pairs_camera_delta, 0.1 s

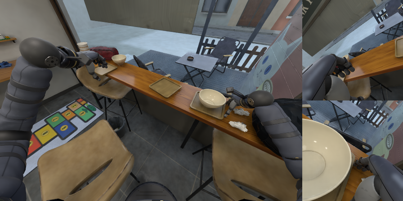R 466 53 621, -11 65 75, 57 -58 59, 96, tips 14 -12 123, 20 106 124, 4 106 126, -12 107 122, -28 105 102. L -236 -136 480, 8 40 91, -20 90 -38, 60, tips 15 -9 124, 21 -85 125, 4 -84 125, -12 -85 122, -28 -87 109. Base. Head 0 45. Camera 1495, 0 -71 -71

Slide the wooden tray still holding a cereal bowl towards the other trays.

R: position x=-30 y=-12 z=+12 rotation rx=+0.0 ry=+0.7 rz=+0.7 thumb thumb_x=+1 thumb_y=+0 thumb_z=+0 index index_x=+1 index_y=-1 index_z=+0 middle middle_x=+0 middle_y=+0 middle_z=+0 | L: position x=-1 y=+0 z=+1 rotation rx=+0.0 ry=+0.1 rz=+0.0 grip=+1 thumb thumb_x=+0 thumb_y=+0 thumb_z=+0 index index_x=+0 index_y=+0 index_z=+0 middle middle_x=+0 middle_y=+0 middle_z=+0 ring ring_x=+0 ring_y=+0 ring_z=+0 little little_x=+0 little_y=+0 little_z=+0 | base forward=+0 left=+0 turn_left=+0.0
